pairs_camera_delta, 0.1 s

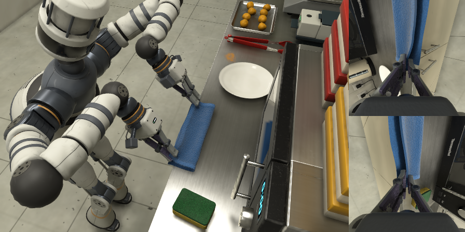R -9 101 811, 60 66 44, 73 -24 -64, 3. L 66 -56 952, 65 65 40, -70 28 66, 3. Camera 711, 0 -66 -75

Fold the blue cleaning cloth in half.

R: position x=-2 y=+0 z=+2 rotation rx=+0.4 ry=-0.6 rz=+1.0 grip=+13 | L: position x=-2 y=+0 z=+2 rotation rx=+0.3 ry=-0.7 rz=+0.7 grip=+15
